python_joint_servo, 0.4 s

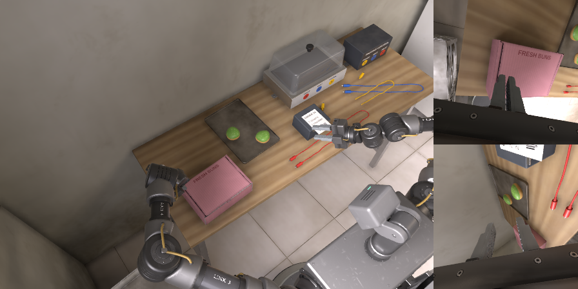R joints 87 77 -95 139 -20 -32 20, 513 -272 167, 79 46 -41, -46 -1 -89, 36. L joints 119 40 -118 84 -62 31 -38, 614 295 179, 12 -34 -93, 1 -94 35, 4. Torso joints 652. Base. Camera 28 462 1362, 47 -27 -84, -56 -82 -6
right.servo_j([1.511, 1.343, -1.653, 2.429, -0.347, -0.551, 0.354])
right.gripper.move(0.036)
left.servo_j([2.071, 0.700, -2.061, 1.471, -1.079, 0.549, -0.665])
left.gripper.move(0.004)
torso.move(0.652)
base.move(0.000, 0.000, 0.000)

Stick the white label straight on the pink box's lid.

right.servo_j([1.200, 1.556, -1.750, 2.449, 0.288, -0.578, -0.222])
left.servo_j([2.063, 0.671, -2.121, 1.325, -1.156, 0.767, -0.788])
left.gripper.move(0.000)
